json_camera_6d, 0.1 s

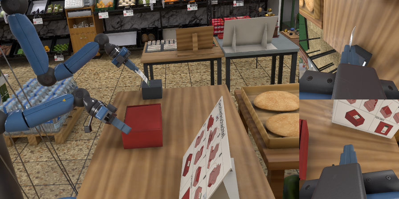R -86 115 1220, 82 55 -14, -9 -13 -99, 0. L -71 -155 1653, 75 62 23, -66 69 31, 0. Base. Camera 1538, -10 -91 -41
{"right": {"position": [-0.086, 0.115, 1.220], "rotation": [0.562, -0.825, 0.056, -0.087, -0.126, -0.988], "gripper": 0.000}, "left": {"position": [-0.071, -0.155, 1.653], "rotation": [-0.035, 0.384, -0.923, -0.657, 0.687, 0.310], "gripper": 0.000}, "base": [0.000, 0.000, 0.000]}

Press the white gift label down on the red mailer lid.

{"right": {"position": [-0.071, 0.120, 1.225], "rotation": [0.681, -0.677, 0.281, 0.153, -0.243, -0.958], "gripper": 0.000}, "left": {"position": [-0.062, -0.129, 1.602], "rotation": [-0.017, 0.387, -0.922, -0.674, 0.677, 0.297], "gripper": 0.000}, "base": [0.000, 0.000, 0.000]}
